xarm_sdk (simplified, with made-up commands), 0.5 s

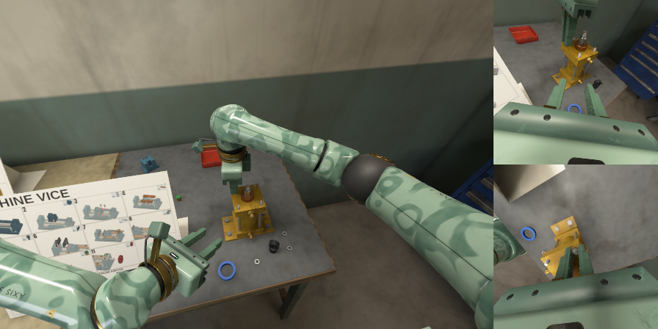R 511 -67 165, 0 0 -100, 98 -19 0, 12. L 367 15 174, 62 -62 -49, -70 -71 1, 36. Base. Head -13 44. Camera 129 -17 619, 71 -16 -69, -22 -98 0
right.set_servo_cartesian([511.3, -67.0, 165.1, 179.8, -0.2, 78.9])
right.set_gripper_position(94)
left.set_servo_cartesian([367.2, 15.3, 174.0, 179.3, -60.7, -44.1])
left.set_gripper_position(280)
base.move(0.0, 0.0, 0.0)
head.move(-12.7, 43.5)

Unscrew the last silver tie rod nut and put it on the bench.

right.set_servo_cartesian([507.9, -67.0, 163.5, 180.4, 0.3, 78.6])
right.set_gripper_position(210)
left.set_servo_cartesian([366.2, 14.9, 174.4, 179.5, -60.8, -44.2])
